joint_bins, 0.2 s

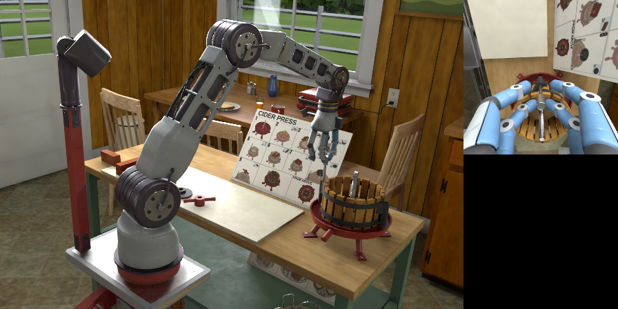R joints 15 29 84 1 66 -14, 881 -149 240, 1 1 -100, 100 -1 1, 30, tips 18 -23 147, 18 23 147, -18 13 148, -18 -13 148. Torso joints 371. Base. Camera -370 -794 759, 73 59 -36, 64 -77 4

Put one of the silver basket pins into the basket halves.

128 130 131 128 123 128 62 128 128 128 128 128 128 128 128 128 128 128 128 128 128 128 128
